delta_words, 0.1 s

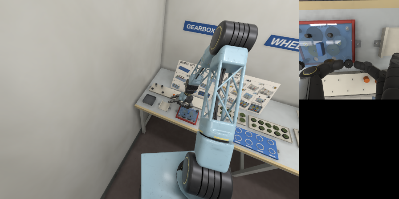R 306 897 646, -3 100 2, -86 -3 52, 25, tips 0 -26 158, 30 123 159, 0 22 160, -30 124 157. Base. Camera 930, 0 78 63, 100 0 0

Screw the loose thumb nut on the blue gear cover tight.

R right 0 tipaway 0 close 7t500504500i500502498m500495500r500500501
